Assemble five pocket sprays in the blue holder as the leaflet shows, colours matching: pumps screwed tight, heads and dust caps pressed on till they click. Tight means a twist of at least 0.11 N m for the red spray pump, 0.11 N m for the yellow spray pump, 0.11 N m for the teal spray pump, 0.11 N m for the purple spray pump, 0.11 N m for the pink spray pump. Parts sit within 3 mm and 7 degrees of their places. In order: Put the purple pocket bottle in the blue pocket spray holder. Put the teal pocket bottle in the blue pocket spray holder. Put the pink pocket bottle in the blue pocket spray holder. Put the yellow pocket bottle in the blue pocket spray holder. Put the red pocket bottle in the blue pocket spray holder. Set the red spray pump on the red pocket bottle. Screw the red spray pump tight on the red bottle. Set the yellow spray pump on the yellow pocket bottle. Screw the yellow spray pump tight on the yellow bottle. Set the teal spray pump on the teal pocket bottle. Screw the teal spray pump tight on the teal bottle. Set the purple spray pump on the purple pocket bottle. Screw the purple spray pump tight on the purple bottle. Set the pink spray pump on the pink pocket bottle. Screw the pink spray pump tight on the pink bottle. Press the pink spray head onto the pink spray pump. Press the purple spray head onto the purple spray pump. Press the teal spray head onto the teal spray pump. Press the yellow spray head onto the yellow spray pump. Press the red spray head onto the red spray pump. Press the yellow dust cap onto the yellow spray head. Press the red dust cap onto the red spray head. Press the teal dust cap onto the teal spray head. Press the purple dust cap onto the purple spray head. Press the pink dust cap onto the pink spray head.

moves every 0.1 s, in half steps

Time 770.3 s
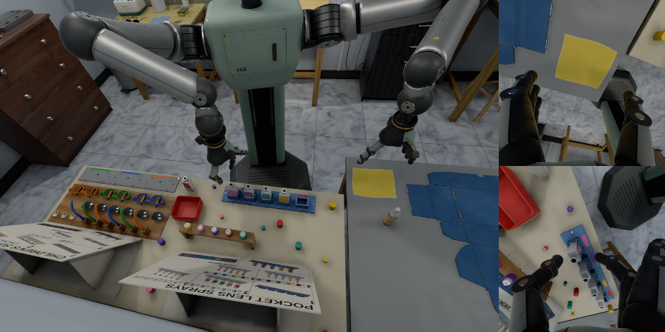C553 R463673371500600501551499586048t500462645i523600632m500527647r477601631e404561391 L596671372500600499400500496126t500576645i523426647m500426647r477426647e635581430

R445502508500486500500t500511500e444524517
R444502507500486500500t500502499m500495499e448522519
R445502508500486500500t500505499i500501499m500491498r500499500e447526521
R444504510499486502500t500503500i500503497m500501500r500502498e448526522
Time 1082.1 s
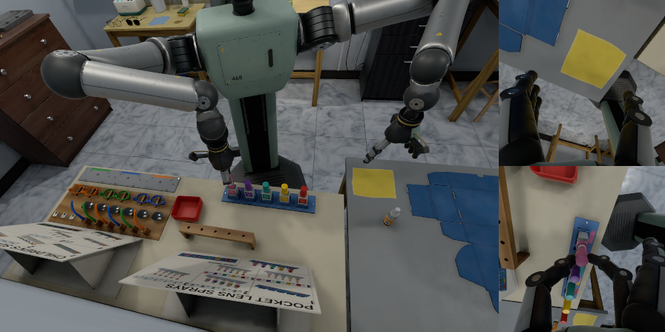C553 R467671364500600500490500600013t500484644i523592638m500514646r477591638e399569368 L600671374500600499402500483126t500576645i523426647m500426647r477426647e632580438

R498516503i500493504r500493504
R499516502t500530483r500493504
R499514502t500529484i500495503r500494503
R498512503i500494503r500494503
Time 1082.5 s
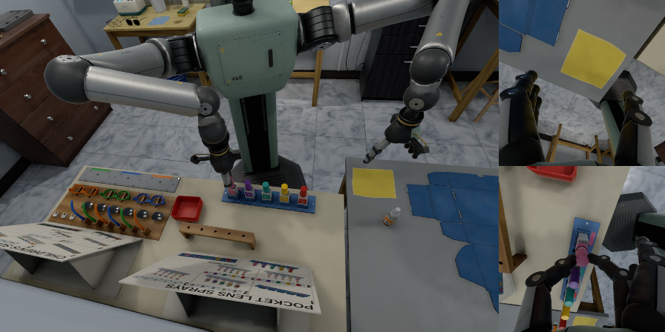C553 R467674364500600500490499600013t500484644i523585642m500515646r477583642e400571366 L600671374500600499402500483126t500576645i523426647m500426647r477426647e632580438

R498512503i500494503r500495503
R497512501
R497510501i500497501r500497502
R497512501
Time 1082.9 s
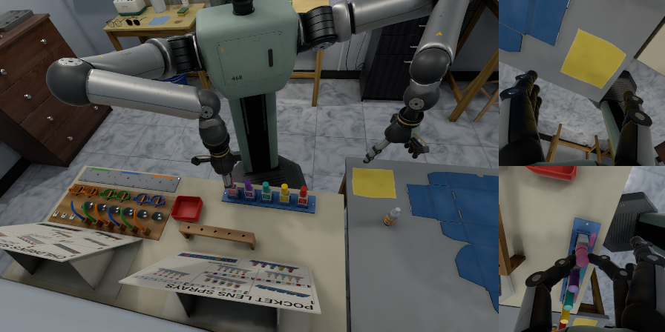C553 R467676364500600500490500600013t500484643i523579645m500515646r477579645e400573366 L600671374500600499402500483126t500576645i523426647m500426647r477426647e632580438

hold
hold
R496502502
R498496503
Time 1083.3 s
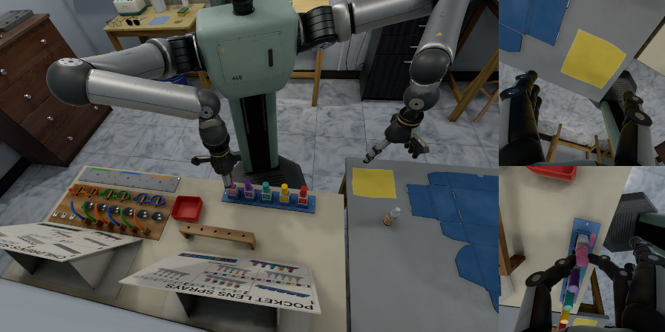C553 R467676364500600500490500600013t500484643i523578645m500515646r477578645e400573366 L600671374500600499402500483126t500576645i523426647m500426647r477426647e632580437

R499492502
R499490502
hold
R498494503
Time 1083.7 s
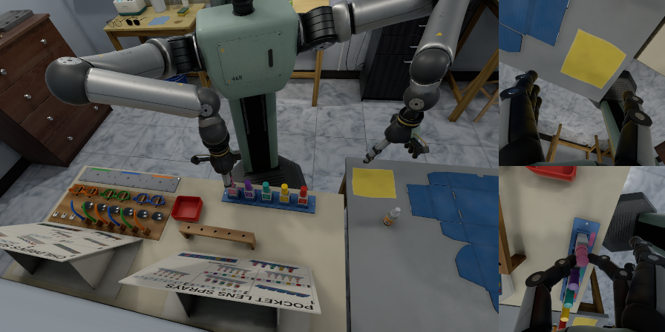C553 R467675364500600501490499600013t500484643i523578645m500515646r477578645e400572366 L600671374500600499402500483126t500576645i523426647m500426647r477426647e632580438

R497496501
hold
hold
R499504502
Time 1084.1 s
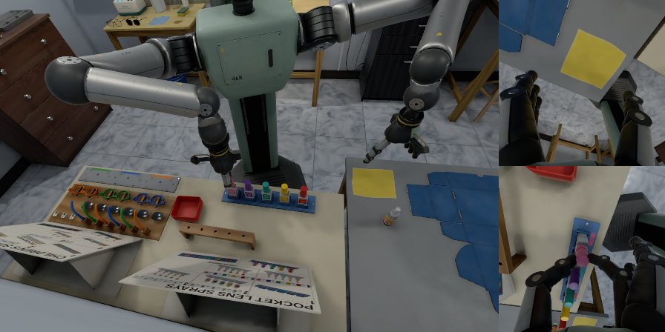C553 R467674364500600501490499600013t500484643i523578645m500515646r477578645e400572366 L600671374500600499402500483126t500576645i523426647m500426647r477426647e632580438

R499508502t500525487m500461475
R499508502t500511496m500481492
Rt500499500m500499500
Rm500501500
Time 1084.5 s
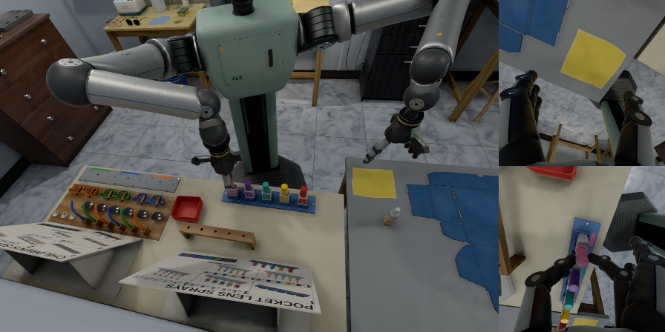C553 R468676364500600500490500600016t500482644i523578645m500516647r477578645e400573366 L600671374500600499402500483126t500576645i523426647m500426647r477426647e632580438

hold
Rt500500499
Rt500498500m500501500
Rt500494500i500506497m500505500r500506497
Rt500492501i500513493m500507500r500514492
Rt500494501i500514492m500505500r500516491
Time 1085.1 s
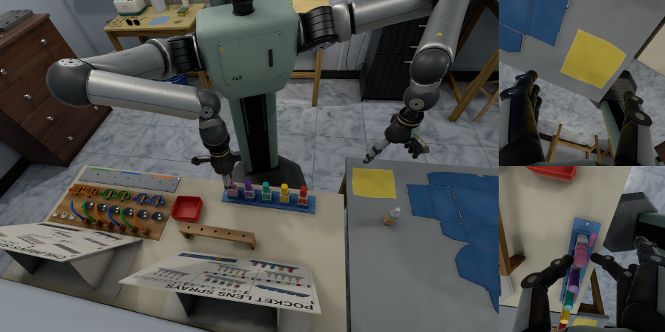C553 R467676364500600500490500600028t500477644i523586641m500522647r477586641e400573366 L600671374500600499402500483126t500576645i523426647m500426647r477426647e632580438

Rt500498501i500513491m500502500r500515490
Ri500511492r500512491
hold
Ri500505497r500505496
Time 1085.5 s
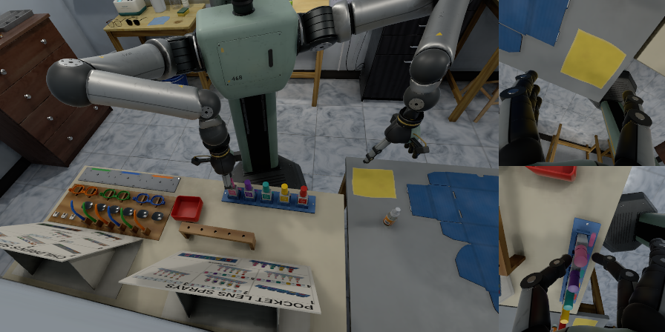C553 R467676364500600500490500600030t500475645i523599632m500523647r477600631e400573366 L600671374500600499402500483126t500576645i523426647m500426647r477426647e632580438

Ri500504497r500503498
R496498502t500499500i500503498m500501500
R496488502t500495500m500504500
R493472503t500492500i500502498m500508500r500501499
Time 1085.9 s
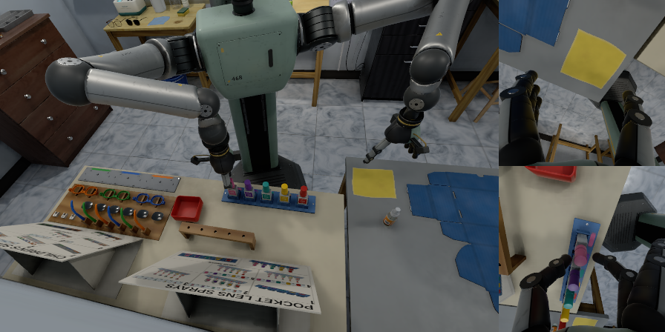C553 R467674364500600501490499600034t500473645i523601631m500525647r477601631e400573366 L600671374500600499402500483126t500576645i523426647m500426647r477426647e632580438

R482450506t500489500m500510500r500502498e478470524
R469432509t500488500m500511500e464460539
R464432508
R466442509i500503497
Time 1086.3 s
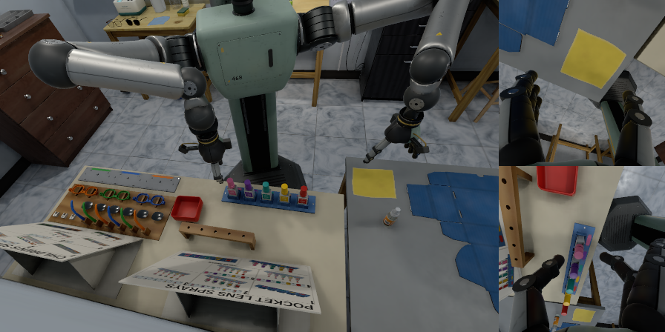C553 R462663365500600500490500600055t500463645i523601631m500536647r477601631e392566373 L600671374500600499402500483126t500576645i523426647m500426647r477426647e632580438

R471462508
R480480506e485484521
R488492504e494486513
hold
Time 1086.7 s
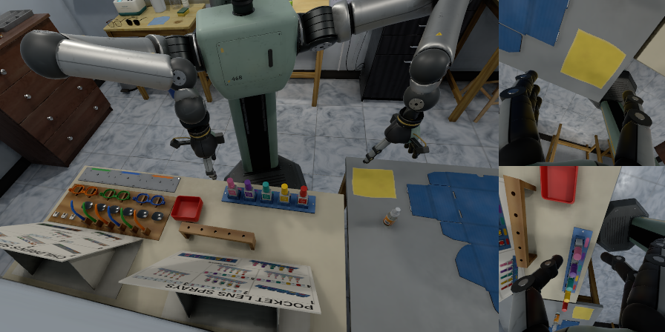C553 R458657366500600500490500600059t500461645i523601631m500537647r477601631e388562378 L600671374500600499402500483126t500576645i523426647m500426647r477426647e632580437

hold
hold
hold
hold
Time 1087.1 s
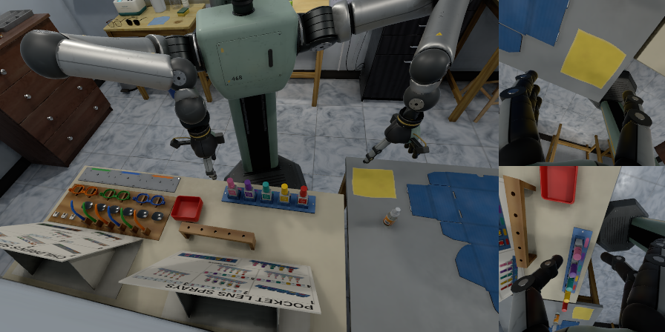C553 R458657366500600500490500600059t500460645i523601631m500537647r477601631e388562378 L600671374500600499402500483126t500576645i523426647m500426647r477426647e632580438

hold
hold
hold
hold
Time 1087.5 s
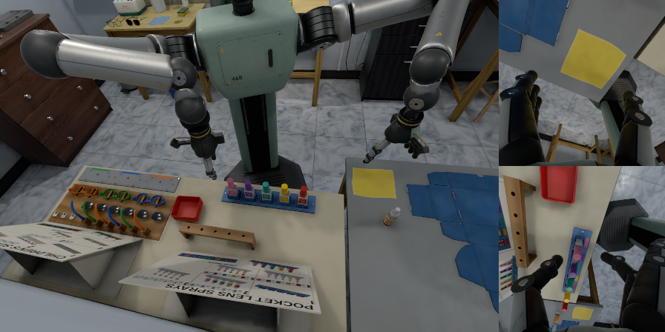C553 R458657366500600500490500600059t500460645i523601631m500537647r477601631e388562378 L600671374500600499402500483126t500576645i523426647m500426647r477426647e632580438

done
